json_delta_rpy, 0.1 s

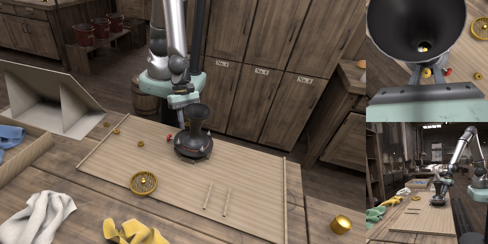R 402 281 92, 31 33 -89, 72 -69 0, 30. Camera 1011 461 610, -74 -24 -62, -36 93 6

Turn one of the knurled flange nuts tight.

{"arm": {"position": {"x": -4.0, "y": 0.5, "z": -0.1}}}
